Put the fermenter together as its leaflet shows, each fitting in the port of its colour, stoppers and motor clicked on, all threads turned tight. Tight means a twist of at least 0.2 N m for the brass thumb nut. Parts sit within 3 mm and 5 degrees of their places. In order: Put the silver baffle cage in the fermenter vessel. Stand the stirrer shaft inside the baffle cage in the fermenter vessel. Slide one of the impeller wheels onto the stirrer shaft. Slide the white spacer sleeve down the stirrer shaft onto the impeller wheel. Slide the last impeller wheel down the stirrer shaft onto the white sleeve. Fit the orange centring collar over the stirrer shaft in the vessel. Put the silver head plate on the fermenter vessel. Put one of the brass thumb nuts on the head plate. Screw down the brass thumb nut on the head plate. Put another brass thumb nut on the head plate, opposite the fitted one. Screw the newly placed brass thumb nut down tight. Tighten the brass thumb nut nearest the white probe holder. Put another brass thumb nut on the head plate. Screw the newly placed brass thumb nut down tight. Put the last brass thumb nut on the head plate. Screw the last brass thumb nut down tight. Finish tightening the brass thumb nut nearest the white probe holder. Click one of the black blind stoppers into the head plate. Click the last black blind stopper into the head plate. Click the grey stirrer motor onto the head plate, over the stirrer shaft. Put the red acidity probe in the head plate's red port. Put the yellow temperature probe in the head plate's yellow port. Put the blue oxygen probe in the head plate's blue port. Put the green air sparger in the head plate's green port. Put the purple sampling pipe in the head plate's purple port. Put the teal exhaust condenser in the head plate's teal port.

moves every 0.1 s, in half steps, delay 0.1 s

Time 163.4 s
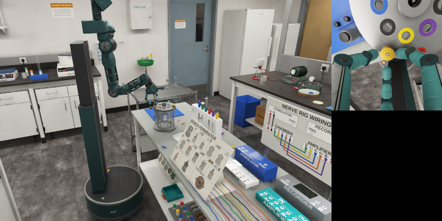C522 R474665695507599511451513414038t500471653i523513652m478513652e403635685

R536502487t500506499i500500501
R532502520t500508498
R529498542
R522498547t500500499
R497498537t500499500i501500500m507496498
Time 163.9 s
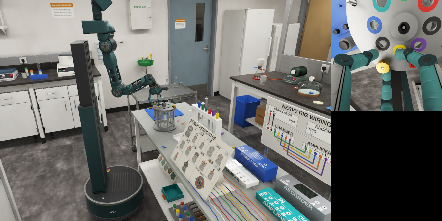C522 R481665696506599511451512414041t500475652i522513653m470518654e409634685

R468500517m510494498
R451502503m507496498
R451500494m501499500
R481502483i496498499
R513502476i491495497
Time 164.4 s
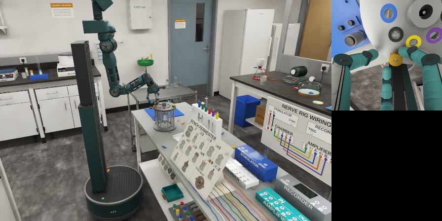C522 R475665699507599510451513414040t500474652i530517654m479512652e401635686

R524502484i492496498m499501500
R515500495i498499499
hold
R502500499
Ri501501501
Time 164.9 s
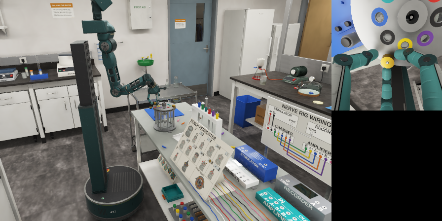C522 R478666697506599511450512414035t500474652i522513652m477513652e405635685

hold
R496498502
hold
R499500503
hold
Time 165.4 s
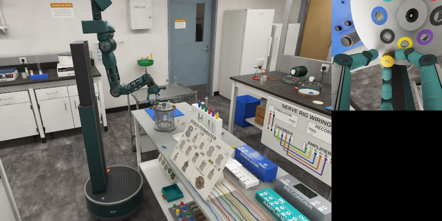C522 R477665697507599511450512414036t500474652i523513653m477513652e404635685

hold
R487500491
R478502482
R494502468
R516500464
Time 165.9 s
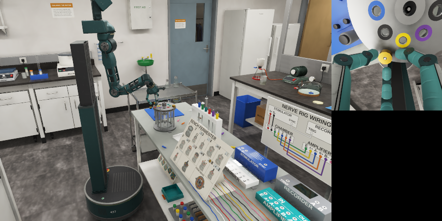C522 R475665694507599511451513414038t500470653i523513653m477513652e403635685

R528500489t500506499
R530500521t500510498
R530500541t500508498
R524500546500500500500t500501500
R497498535m505497499
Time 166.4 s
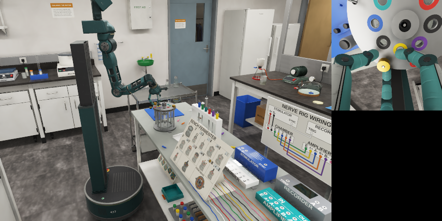C522 R481666697506599510451512414040t500476652i523513653m471517654e409634685

R467500515m508495498
R448502502t500499500
R449500495t500499500m501499500
R480502485i495497498
R517502479500496504500i490494497
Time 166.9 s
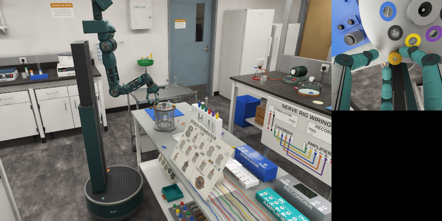C522 R474665699507599510451512414041t500474653i530517654m478513652e400635686

R529502486488476508500i492495498
R519502498478456510500i497498499
R508500503482466509500i501500500
R503498501493486503500
R497498499
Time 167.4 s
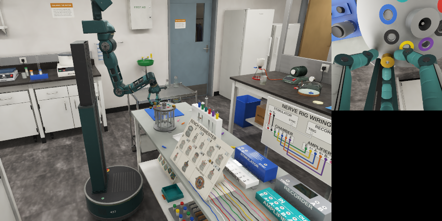C522 R478666697500600500471500404035t500474653i522512652m478513653e412634685

hold
Rt500503500i498499501m503498500
Rt500505500i497498501m505497500
Rt500505500i496498500
Rt500505500i495497500m505497500
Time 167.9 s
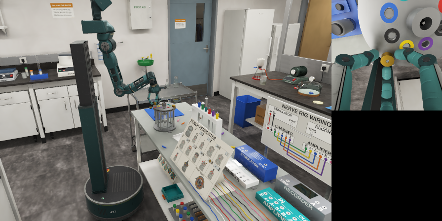C522 R477665697500600500471500404029t500477653i521512653m481511653e412634685

Rt500505500i495497500m505497500
Rt500505500i495497500m502499500
Rt500501499i498499499m502499499
Rt500513493i482490490m518490490
Rt500525485i469482477m532482477
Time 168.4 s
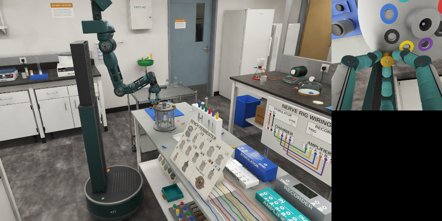C522 R477665697500600500471500404022t500481653i517510653m483510653e412634685

Ri469482477m531482477
Rt500524486i469482477m532482476
Rt500524486i469482477m532481475
R497498499500502500500t500525485i468482476m533481474
R498498501500516500500t500526484i467481474m535480472
R498498501500530500500t500528482i465480471m537479469
